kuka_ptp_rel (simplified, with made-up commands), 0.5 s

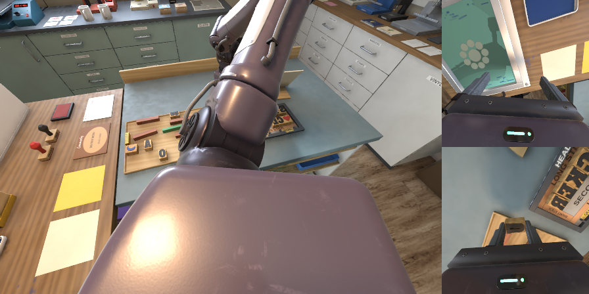R joints 33 131 -87 93 -42 32 17, 89 -694 934, 0 0 -100, -77 64 0, 41. L joints 121 18 -115 90 -76 29 159, 507 70 1037, 0 0 -100, 0 -100 0, 110. Torso joints 721. Base. Head -85 53. Camera 61 -77 1423, 5 -59 -80, -100 -9 0

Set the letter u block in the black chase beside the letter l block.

R: PTP_REL {A1 8.94, A2 13.85, A3 -17.32, A4 7.85, A5 3.51, A6 -2.46, A7 7.85}
R: GRIP(35.1)
L: PTP_REL {A1 -0.09, A2 -0.19, A3 -0.09, A4 -0.31, A5 0.02, A6 0.07, A7 -0.14}
